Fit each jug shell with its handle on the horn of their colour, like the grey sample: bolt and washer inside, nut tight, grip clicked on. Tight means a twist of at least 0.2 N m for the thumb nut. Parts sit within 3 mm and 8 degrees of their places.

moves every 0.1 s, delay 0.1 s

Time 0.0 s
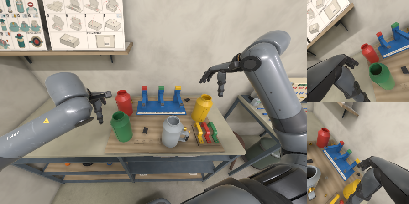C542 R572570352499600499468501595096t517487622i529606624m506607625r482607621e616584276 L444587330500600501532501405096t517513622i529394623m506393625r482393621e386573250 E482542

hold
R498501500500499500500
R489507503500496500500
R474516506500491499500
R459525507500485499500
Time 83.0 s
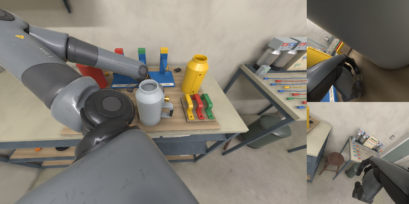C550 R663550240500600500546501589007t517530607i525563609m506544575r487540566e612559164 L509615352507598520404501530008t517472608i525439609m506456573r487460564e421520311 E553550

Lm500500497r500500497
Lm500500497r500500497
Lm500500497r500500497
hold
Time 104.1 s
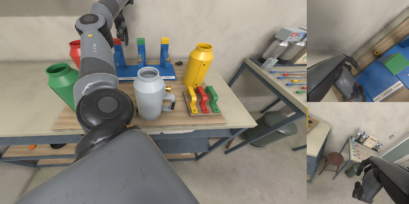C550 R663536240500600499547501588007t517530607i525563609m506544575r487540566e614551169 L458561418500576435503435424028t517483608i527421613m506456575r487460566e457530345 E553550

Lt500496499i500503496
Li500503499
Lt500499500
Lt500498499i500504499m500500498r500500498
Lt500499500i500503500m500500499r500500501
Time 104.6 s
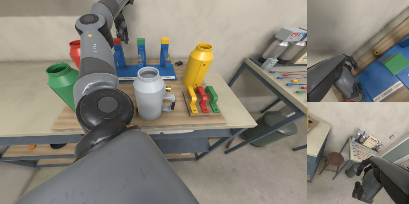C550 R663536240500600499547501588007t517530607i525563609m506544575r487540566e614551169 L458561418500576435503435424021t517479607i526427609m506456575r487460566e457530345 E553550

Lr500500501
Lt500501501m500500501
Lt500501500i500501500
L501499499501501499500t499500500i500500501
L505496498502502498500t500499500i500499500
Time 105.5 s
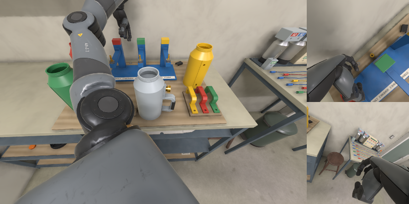C550 R663536240500600499547501588007t517530607i525563609m506544575r487540566e614551169 L466555415500580440490440420020t517478608i526428609m506456575r487460567e448527340 E553550

L529478488508513490500
L529483489508513490500
L527489490508513490500
L525495491508514491500
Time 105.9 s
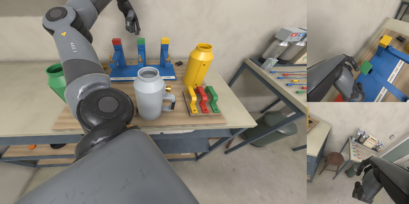C550 R663536240500600499547501588007t517530607i525563609m506544575r487540566e614551169 L478548411500587451466454418020t517478608i526428609m506456575r487460567e441524335 E553550

L522498492509514492500
L519500494509515492500
L516501495508515492500
L513501497508515493500
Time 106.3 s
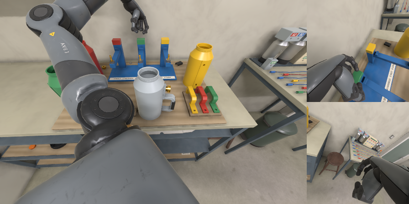C550 R663536240500600499547501588007t517530607i525563609m506544575r487540566e614551170 L487548409501593463444470423020t517478608i526428609m506456575r487460567e436523331 E553550

L510502498508515494500
L507502500509515494500
L503501502509515494500e495504497
L500501504509516495500
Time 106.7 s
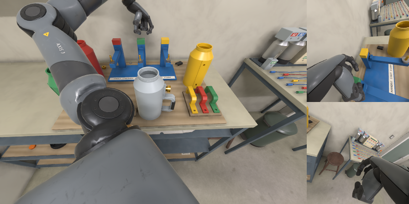C550 R663536240500600499547501588007t517530607i525563609m506544575r487540566e614551170 L490548409502597475426485435020t517478608i526428609m506456575r487460567e434523329 E553550

L497501505509516496500
L493502507508516497500
L489502509508516497500
L487501511509516497500
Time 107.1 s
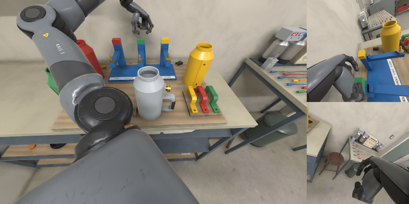C550 R663536240500600499547501588007t517530607i525563609m506544575r487540566e614551170 L487549413502599488411496454020t517478608i526428609m506456575r487460567e434523329 E553550

L484502512509516498500
L481502513509516499500
L478503515509516500500
L476506516509517500500
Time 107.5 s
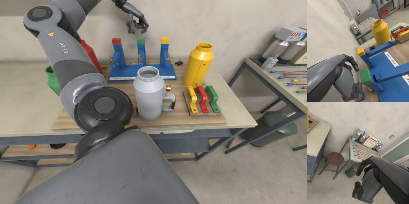C550 R663535240500600499547501588007t517530607i525563609m506544575r487540566e614551170 L479550419503600501403503476020t517478608i526428609m506456575r487460567e437524332 E553550

L475513516509516500500
L477522515508514501500
L480531513506512501500
L484541511505509501500
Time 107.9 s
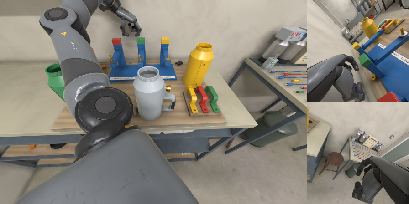C550 R663535240500600499547501588007t517530607i525563609m506544575r487540566e614551170 L470559426504599511400504498020t517478608i526428609m506456575r487460567e443526337 E553550

L486548509504507501500
L487550508504506501500
L488549507504506501500
L489546506503505501500
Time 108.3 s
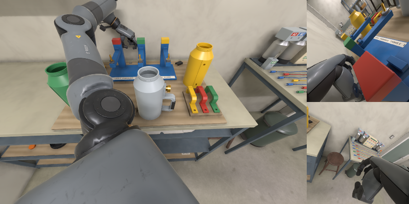C550 R663535240500600499547501588007t517530607i525563609m506544575r487540566e614551170 L464580429504598517400502508020t517478608i526428609m506456575r487460567e446530340 E553550

L492539505502504501500
L495527504502503501500
L497515502
L498505500501501500500
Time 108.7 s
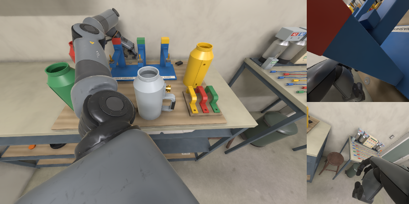C550 R663536240500600499547501588007t517530607i525563609m506544575r487540566e614551169 L461593431504598520401501512020t517478608i526428609m506456575r487460567e449536343 E553550

L499501500
hold
hold
L501502500500500501500
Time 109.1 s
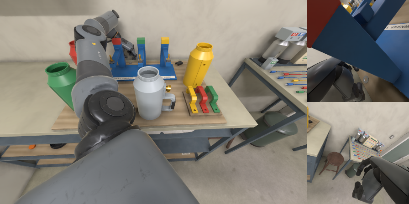C550 R663536240500600499547501588007t517530607i525563609m506544575r487540566e614551170 L461593431504598520401501513020t517478608i526428609m506456575r487460567e450536343 E553550

L501505500
L501509500
L501514500
L500516500499500501500
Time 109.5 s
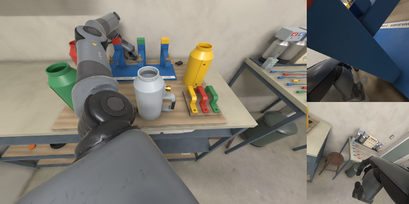C550 R663536240500600499547501588007t517530607i525563609m506544575r487540566e614551170 L462597431503598520401500513020t517478608i526428609m506456575r487460567e450538344 E553550

L500514500e500509502
L500509500
L499505500
Li500501500
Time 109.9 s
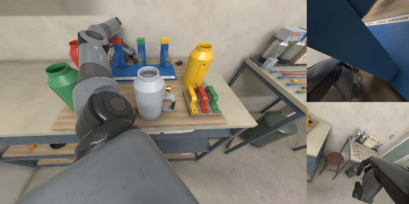C550 R663536240500600499547501588007t517530607i525563609m506544575r487540566e614551170 L462601432502598519401500513020t517478608i526428609m506456575r487460567e450540344 E553550

hold
hold
Lt500495500i500504501
hold
Li500505501
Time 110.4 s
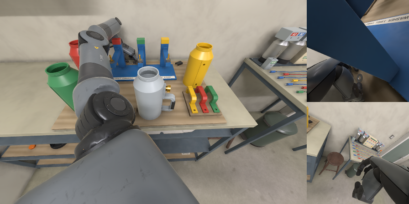C550 R663536240500600499547501588007t517530607i525563609m506544575r487540566e614551170 L462601432503598519401500513017t517476608i526430609m506456575r487460567e450540345 E553550

Li500505500
Lt500499500i500505500
Lt500499500i500505500
Lt500498500i500505500
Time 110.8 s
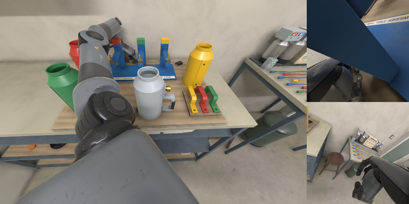C550 R663536240500600499547501588007t517530607i525563609m506544575r487540566e614551170 L462601432502598519401500513011t517473608i526435609m506456575r487460567e450540344 E553550

Lt500497500i500505500
Lt500497500i500505500
Lt500500499i500501499
Lt501498498i500503498m500500498r500500498
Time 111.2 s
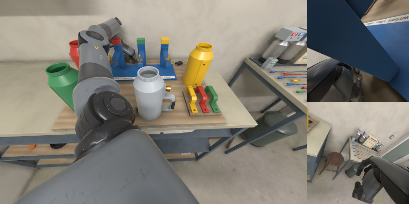C550 R663536240500600499547501588007t517530607i525563609m506544575r487540566e614551170 L462601432502598519401500513008t517472609i525438609m506456575r487460567e450540345 E553550

Lt501497498m500500497r500500497
L500501500t501496499i500504499
Lm500500497r500500497
Lm500500497r500500497
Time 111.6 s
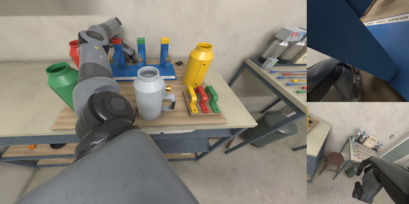C550 R663536240500600499547501588007t517530607i525563609m506544575r487540566e614551170 L462601432502598519401500513008t517472608i525438609m506456572r487460564e450540344 E553550

Lm500500497r500500497
Lt501496498m500500497r500500497
L500499500
L500496500m500500497r500499498
